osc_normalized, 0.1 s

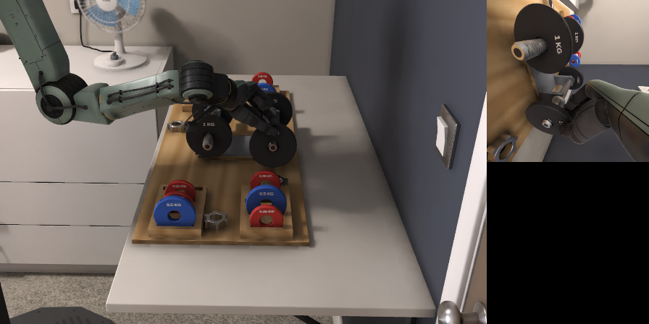R 586 -332 133, 64 -41 -64, 54 84 0, 8, tips 20 42 149, 31 68 150, 9 70 149, -14 52 67. Base. Camera -144 -1385 738, 46 75 -48, 85 -52 1

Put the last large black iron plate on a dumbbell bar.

[0.030, 0.049, 0.000, 0.000, 0.000, 0.000, 1.00, 0.000, 0.000, 0.000, 0.000, 0.000, 0.000, 0.000, 0.000, 0.000, 0.000, 0.000, 0.000, 0.000, 0.000, 0.000]
